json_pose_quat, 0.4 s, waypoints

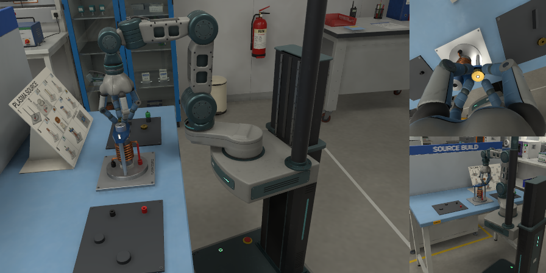R 452 -155 1065, 0 0 -100, -100 -10 0, 32, tips 0 -25 156, 25 0 156, 0 26 156, -25 0 157. Base. Camera 601 934 1552, -34 -81 -47, -92 40 -3
{"arm": {"position": [0.452, -0.155, 1.065], "rotation": [0.001, -0.740, 0.672, 0.000], "gripper": 0.032, "thumb": [0.000, -0.025, 0.156], "index": [0.025, 0.000, 0.156], "middle": [0.000, 0.026, 0.156], "ring": [-0.025, 0.000, 0.157]}, "base": [0.000, 0.000, 0.000]}

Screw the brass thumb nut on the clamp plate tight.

{"arm": {"position": [0.452, -0.155, 1.069], "rotation": [0.000, -0.829, 0.559, 0.001], "gripper": 0.037, "thumb": [0.000, -0.028, 0.157], "index": [0.027, 0.000, 0.157], "middle": [0.000, 0.028, 0.157], "ring": [-0.027, 0.000, 0.157]}}
